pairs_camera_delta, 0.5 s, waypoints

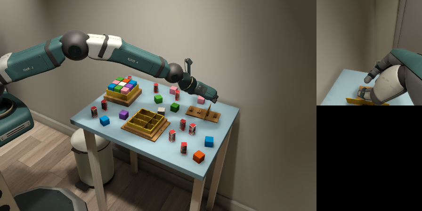R 222 -35 1143, 32 26 91, 82 40 -40, 6, tips 15 32 125, 16 62 125, 7 44 74. Base. Camera 743, 2 -81 -59

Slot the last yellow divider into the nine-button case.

position x=-1 y=+57 z=+41 grip=-1 thumb thumb_x=+0 thumb_y=+0 thumb_z=+0 index index_x=+0 index_y=+0 index_z=+0 middle middle_x=+0 middle_y=+0 middle_z=+0 | base forward=+0 left=+0 turn_left=+0.0
